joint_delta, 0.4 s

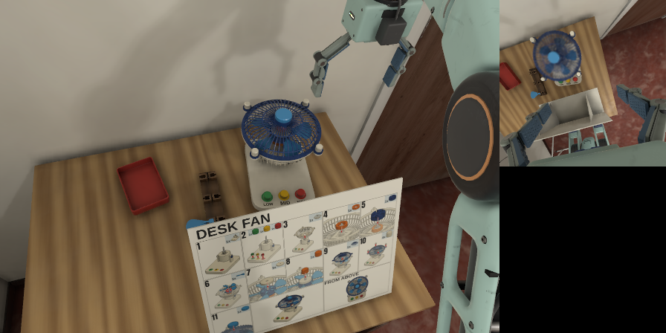R joints 2 31 -16 63 8 87 -16, 579 -108 367, -1 0 -100, 0 -100 0, 138. Torso joints 345. Base. Camera 137 222 807, 56 -17 -81, -23 -97 4

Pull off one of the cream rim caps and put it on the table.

R499499500501499499501500 B508482488
